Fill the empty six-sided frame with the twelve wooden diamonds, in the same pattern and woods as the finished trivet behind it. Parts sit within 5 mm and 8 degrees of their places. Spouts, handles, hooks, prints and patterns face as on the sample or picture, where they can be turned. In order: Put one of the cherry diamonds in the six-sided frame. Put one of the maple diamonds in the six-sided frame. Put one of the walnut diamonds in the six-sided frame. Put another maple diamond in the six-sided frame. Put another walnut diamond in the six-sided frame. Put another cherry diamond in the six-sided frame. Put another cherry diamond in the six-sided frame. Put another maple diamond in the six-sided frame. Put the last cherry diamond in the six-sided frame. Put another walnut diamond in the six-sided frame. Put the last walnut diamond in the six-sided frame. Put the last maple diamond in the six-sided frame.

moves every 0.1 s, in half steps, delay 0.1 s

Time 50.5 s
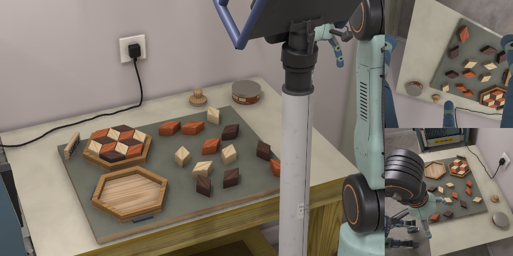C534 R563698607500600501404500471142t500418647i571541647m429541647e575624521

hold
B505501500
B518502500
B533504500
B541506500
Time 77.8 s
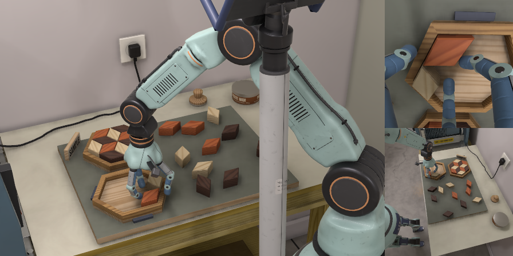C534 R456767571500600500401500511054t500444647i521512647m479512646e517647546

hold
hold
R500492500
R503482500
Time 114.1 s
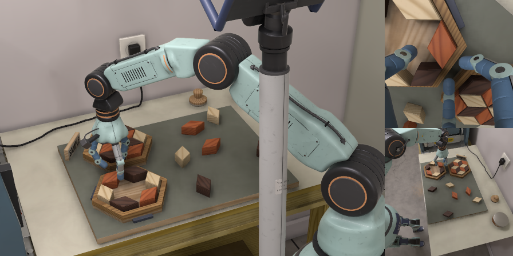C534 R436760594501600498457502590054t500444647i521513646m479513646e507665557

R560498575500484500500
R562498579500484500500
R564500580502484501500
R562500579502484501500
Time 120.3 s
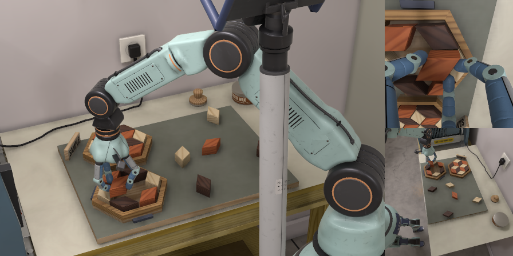C534 R436758566499600499401499511034t500459647i514508646m485509646e509653543

R499518502
R500518500
R501520498
R501518498
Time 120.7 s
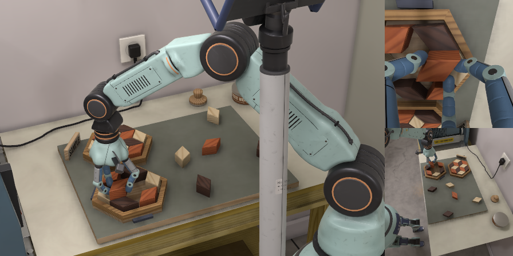C534 R436761566500600498401500511033t500459647i513508645m484509646e507655543

R501512498i501496499m502495498
hold
hold
R504506501
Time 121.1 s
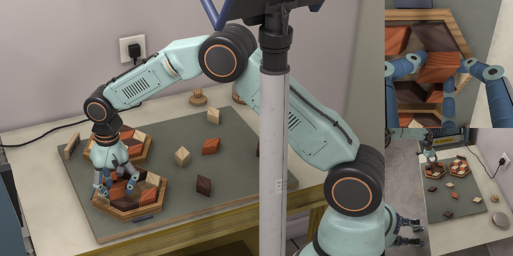C534 R436763566500600498401500511034t500459647i513509645m484510646e507655544

R506504505
R511504512
R516506518
R520508524
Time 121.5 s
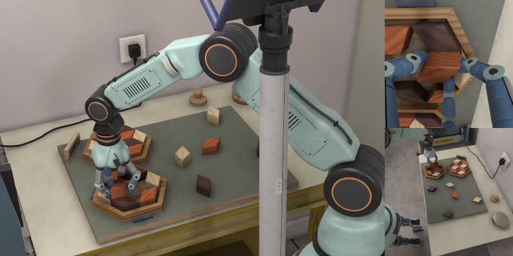C534 R437763567500600498401500511034t500459647i513509645m484510646e508655544

R520508526
R521512525
R520514524
R515514520
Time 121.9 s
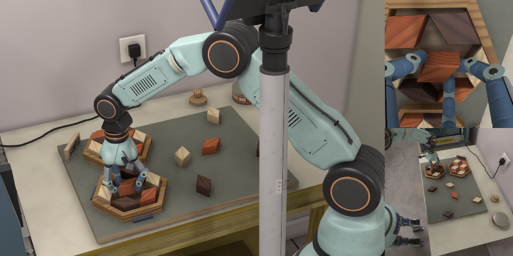C534 R442765573500600498401500511034t500459647i514508645m484509646e509655547

R511514514
R507510508
R503506503
hold
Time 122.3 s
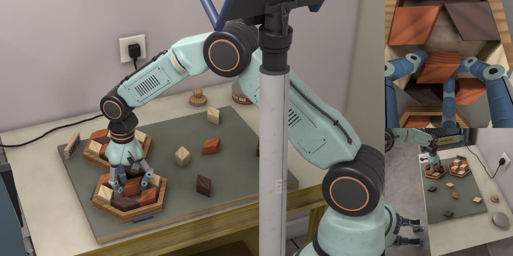C534 R444768576500600498401500511034t500459647i514508645m485509645e510655549

hold
hold
Rt500493501i502501500m498501500
hold
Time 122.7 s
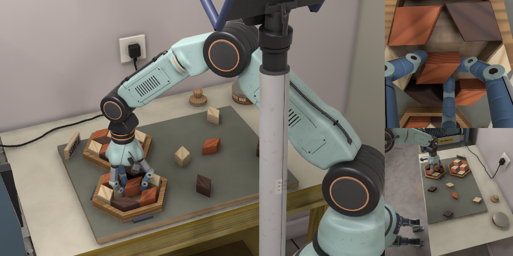C534 R444768576500600499401500511035t500457647i514508645m485509645e510655549

Rt500493501
Rt500495500i502501500m498501500
Rt500497499i502502500m497502501
Rt500498499i503502501
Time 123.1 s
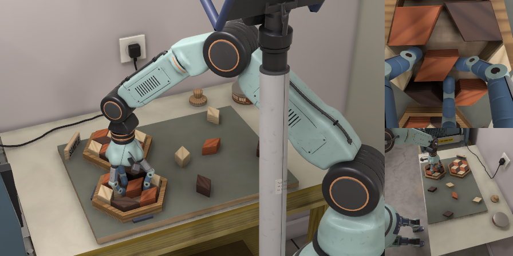C534 R444768576500600498401500511044t500450648i517510645m482510645e510655549

Rt500498499i503502501m498501501
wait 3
R498500499
R497498495
R496496492
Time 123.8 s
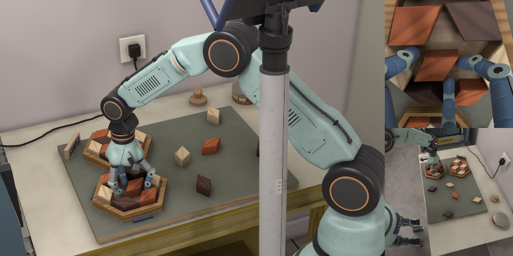C534 R444768576500600498401500511049t500448647i519511646m480511646e510655549

R495496491
R498500490
R502500491
R505500494
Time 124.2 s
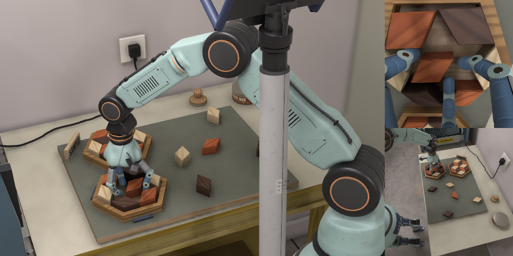C534 R443768574500600498401500511049t500448647i519511646m480511646e510655548

R505500494
hold
R500500500
R501500506501498498500
